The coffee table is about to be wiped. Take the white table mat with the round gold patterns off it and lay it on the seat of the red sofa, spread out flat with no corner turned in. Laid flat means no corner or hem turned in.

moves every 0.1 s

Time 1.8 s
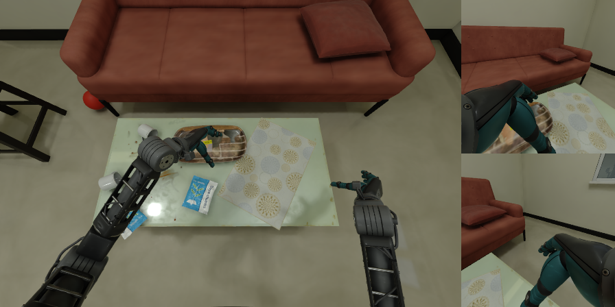C569 R601662294486586549595498530096t515488623i521606624m504606625r487607622e586633171 L485653320554584489483498401096t515512623i521394624m504394625r487393622e403638230

hold
B501500498
B502500494
B504500489
B506500482
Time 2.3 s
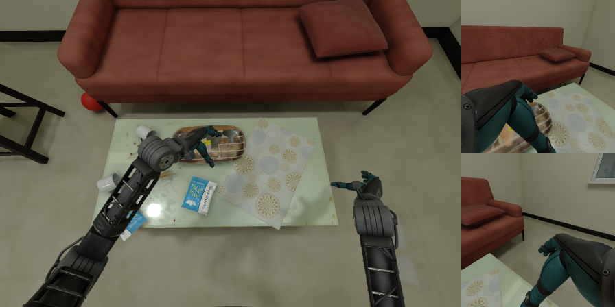C569 R601662294486586549595499530096t515488623i521606624m504606625r487607622e586633172 L485653320554584489483498401096t515512623i521394624m504394625r487393622e403638230

B509500476
B512500469
B514501464
B517501458
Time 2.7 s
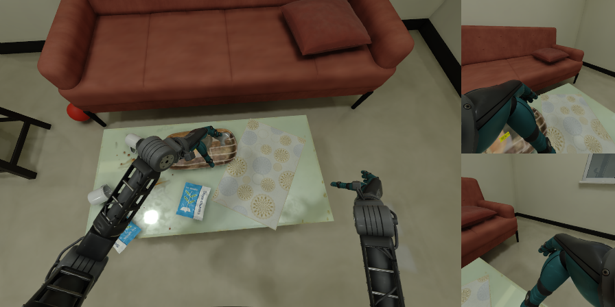C569 R601662294486586549595499530096t515488623i521606624m504606625r487607622e586633172 L485653320554584489483498401096t515512623i521394624m504394625r487393622e403638230

B519502452
B522503447
B525504442
B529505437
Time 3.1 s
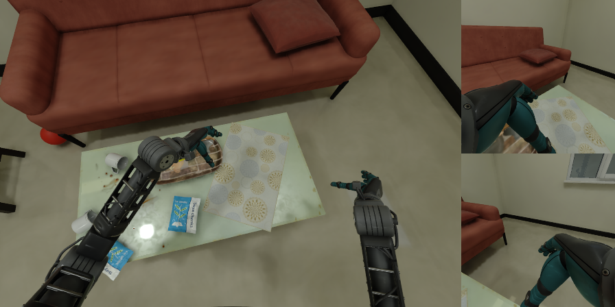C569 R601662294486586549595499530096t515488623i521606624m504606625r487607622e586633172 L485653320553584489483498401096t515512623i521394624m504394625r487393622e403638230

B532508432
B534510428
B536512425
B538515421
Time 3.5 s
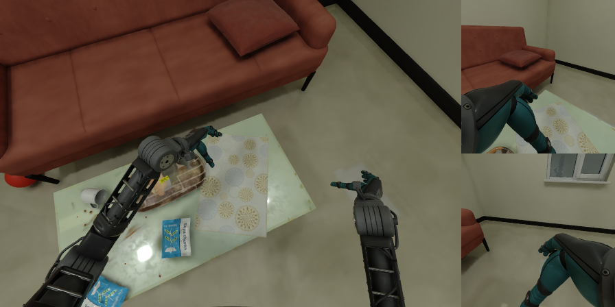C569 R601662294486586549595499530096t515488623i521606624m504606625r487607622e586633171 L485653320553584489483498401096t515512623i521394624m504394625r487393622e403638230

B540519418
B542523415
B543526413
B543530410
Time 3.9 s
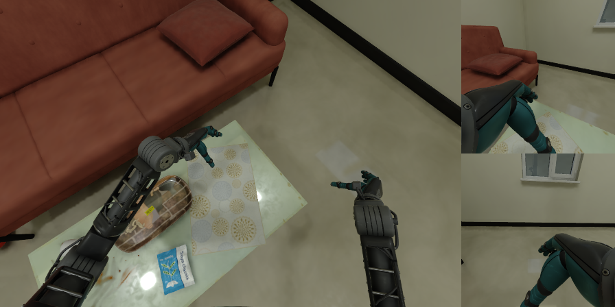C569 R601662294486586549595499530096t515488623i521606624m504606625r487607622e586633171 L485653320553584489483498401096t515512623i521394624m504394625r487393622e403638230

B542533409
B541537408
B539540407
B537543406
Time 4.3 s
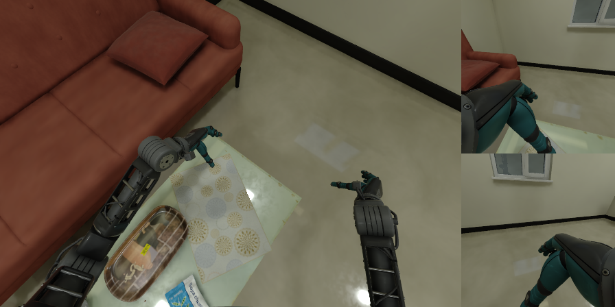C569 R601662294486586549595499530096t515488623i521606624m504606625r487607622e586633171 L485653320553584489483498401096t515512623i521394624m504394625r487393622e403638230

B534545407
B530546408
B526547408
B523547409
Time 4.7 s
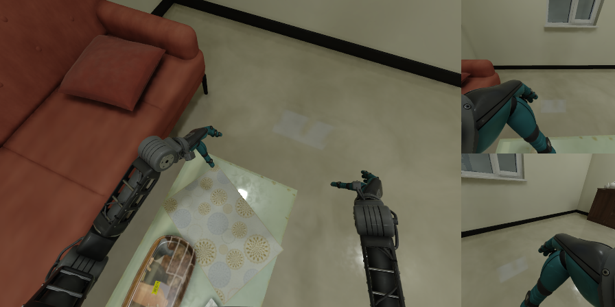C569 R601662294486586549595499530096t515488623i521606624m504606625r487607622e586633171 L485653320553584489483498401096t515512623i521394624m504394625r487393622e403638230

B519547411
B515546414
B512545416
B509542419
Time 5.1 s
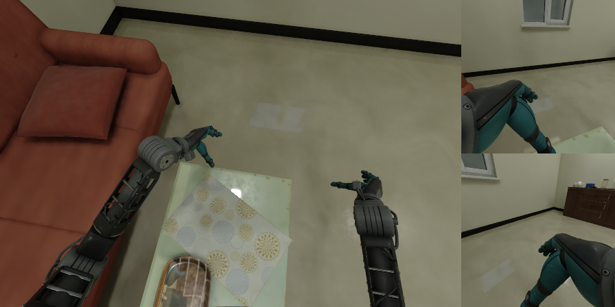C569 R601662294486586549595499530096t515488623i521606624m504606625r487607622e586633171 L485653320553584489483498401096t515512623i521394624m504394625r487393622e404638230

B506539423
B503536427
B501534431
B499530434
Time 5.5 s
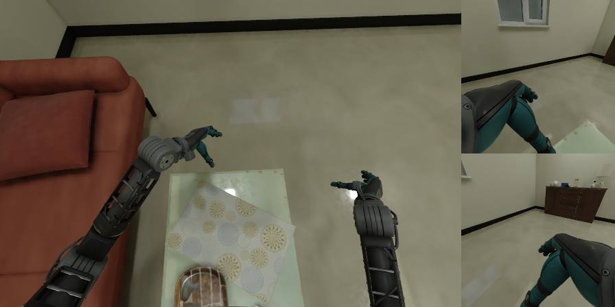C569 R601662294486586549595499530096t515488623i521606624m504606625r487607622e586633171 L485653320553584489483498401096t515512623i521394624m504394625r487393622e403638230

B498527439
B497524444
B497521450
B497517455
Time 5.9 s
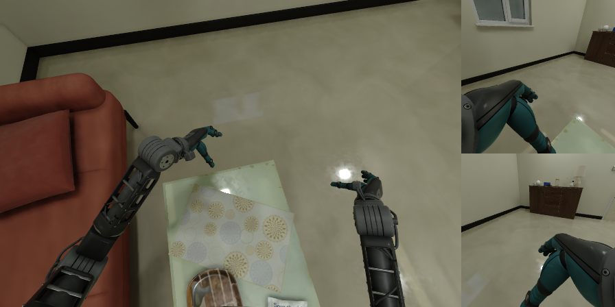C569 R601662294486586549595499530096t515488623i521606624m504606625r487607622e586633171 L485653320553584489483498401096t515512623i521394624m504394625r487393622e403638230

B497514461
B496512467
B497510473
B498508478
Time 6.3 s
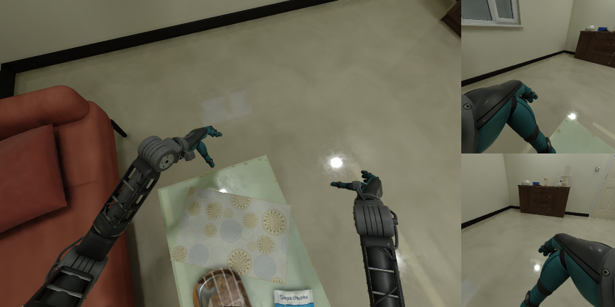C569 R601662294486586549595499530096t515488623i521606624m504606625r487607622e586633172 L485653320553584489483498401096t515512623i521394624m504394625r487393622e403638230

B498505484
B499503491
hold
hold
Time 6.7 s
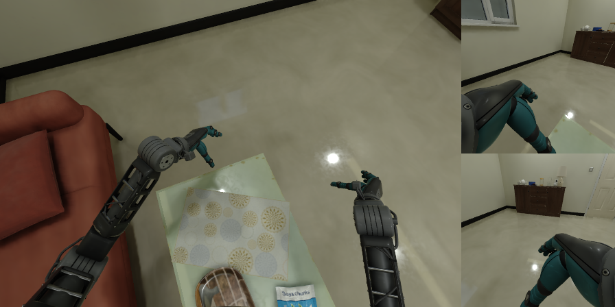C569 R601662294486586549595498530096t515488623i521606624m504606625r487607622e586633172 L485653320554584489483498401096t515512623i521394624m504394625r487393622e403638230

hold
hold
hold
hold
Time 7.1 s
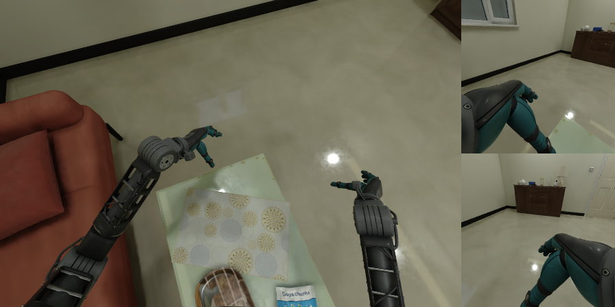C569 R601662294486586549595499530096t515488623i521606624m504606625r487607622e586633172 L485653320554584489483498401096t515512623i521394624m504394625r487393622e403638230

hold
hold
Li499500500m500513500r500505501
Li496500500m500539491r500528499
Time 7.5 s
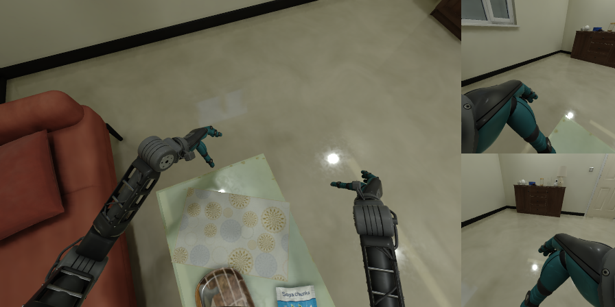C569 R601662294486586549595499530096t515488623i521606624m504606625r487607622e586633172 L485653320554584489483498401096t515512623i521394624m504396625r487394622e403638230

Li495500500m501557468r501560478
Li495500500m502548453r502560452
Lm502525459r504536447
Lr502509468
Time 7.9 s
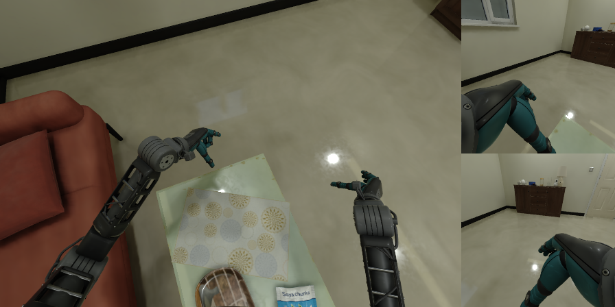C569 R601662294486586549595499530096t515488623i521606624m504606625r487607622e586633171 L485653320554584489483498401072t515512623i515395624m506456582r490460580e403638230

Lr500501490
Lm500500498r500500496
hold
Ri499500500m500496500
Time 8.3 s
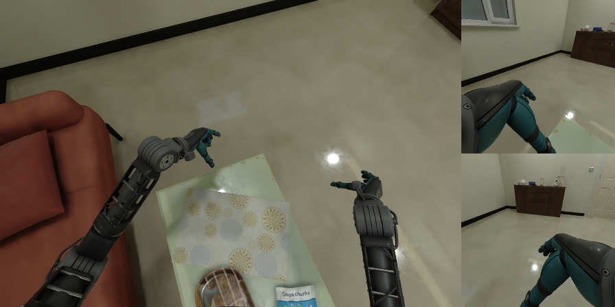C569 R601662294486586549595498530096t515488623i521606624m504606625r487607622e586633171 L485653320554584489483498401072t515512623i515395624m506457575r490460567e403638230

Ri497500500m500476497r500484501
Ri496500500m501449480r500456492
Ri495500500m502444456r502437465
Rm502464456r503451448
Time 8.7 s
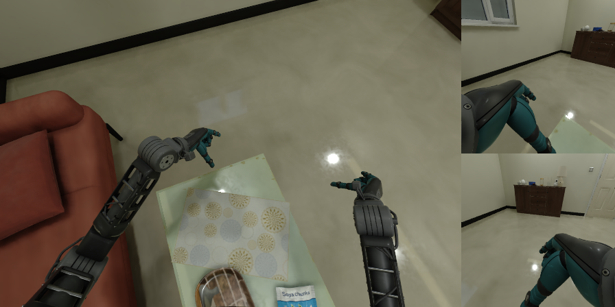C569 R601662294486586549595498530079t515488623i517605624m505557606r488563613e586633171 L485653320554584489483498401072t515512623i515395624m506457575r490460566e403638230

Rm501486472r503477456
Rr501496478
Rm500499495r500499493
Rr500500496
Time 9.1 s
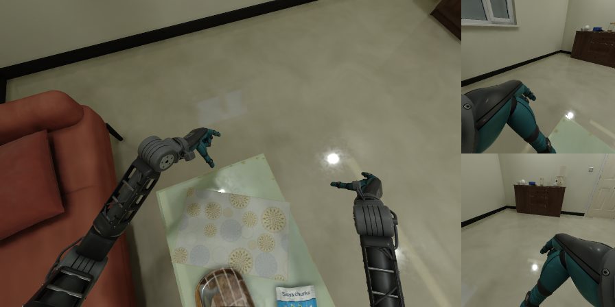C569 R601662294486586549595498530072t515488623i515605624m506543578r490540569e586633171 L485653320554584489483498401072t515512623i515395624m506457575r490460566e403638230

hold
hold
hold
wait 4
R498502498t500505502i500490502 L499502498500498500500t500495502i500510502
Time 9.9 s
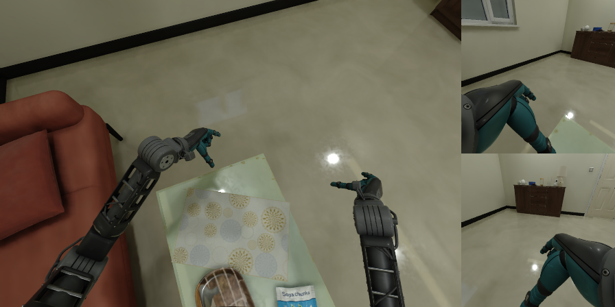C569 R601662294486586549595498530072t515488623i515605624m506544575r490540566e586633171 L485653320554584489483498401072t515512623i515395624m506457575r490460566e403638230

R495503496501500500500t500512502i500483502 L497504495500495499500t500488502i500517502
R490506493502501501500t500511501i500484501 L495509490501491499500t500489501i500516501
R486509490t500512500i500489500 L493513485502488499500t500488500i500511500
R482512487502501501500t500509500i500489500e483495485 L491516481502484498500t500491500i500511500
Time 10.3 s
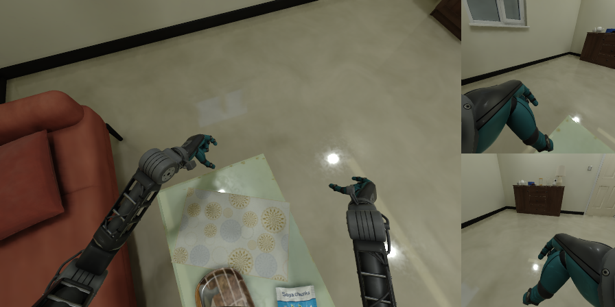C569 R597665291486585551596499529049t515502625i515587625m506544575r490540566e582632168 L483657316556583498496500400048t515498625i515413625m506457575r490460566e404640222

R479513486503501500500t500511500i500490500e489492483 L489518480502482497500t500489500i500510500
R478514485503502501500t500512500i500495500e496489483 L489519479502481497500t500488500i500504500
R478514485503502501500t500502500e501488484 L490520478502480498500t500498500i500501500
R479514486504501501500t500509499i501489498m500500498r500500498e500488486 L490519479502480498500t500491499i501512498m500500498r500500499
